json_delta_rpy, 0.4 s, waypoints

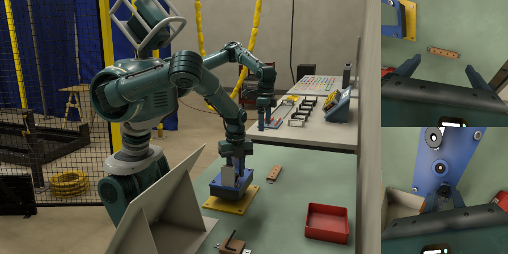R 407 -45 940, 1 1 -100, 83 56 1, 31. L 434 259 1041, 0 0 -100, -1 100 0, 110. Base. Camera 755 -1127 1434, -41 87 -27, 91 42 -3

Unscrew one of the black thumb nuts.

{"right": {"position": {"x": -0.5, "y": -0.3, "z": -0.2}, "rotation": {"roll": 0.0, "pitch": 0.0, "yaw": -17.0}, "grip": 0.00}, "left": {"position": {"x": -0.1, "y": 0.1, "z": 0.4}}}
